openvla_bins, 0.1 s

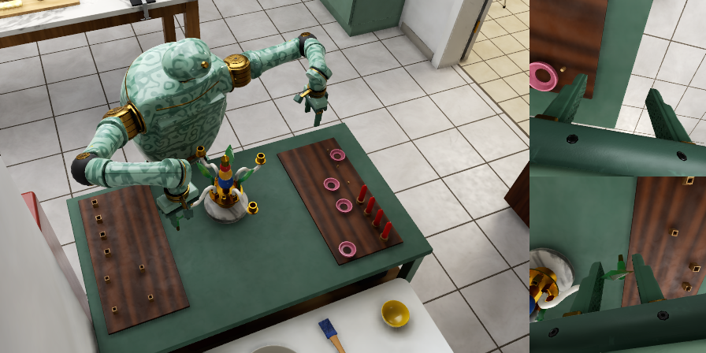R -249 125 1529, -5 64 77, -76 47 -44, 34. L 181 -229 1973, -4 62 78, -38 -73 56, 70. Base. Camera 1509, 4 -63 -78

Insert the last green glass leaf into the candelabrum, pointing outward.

140 116 134 126 141 147 58 128 128 128 128 128 128 163 128 128 128
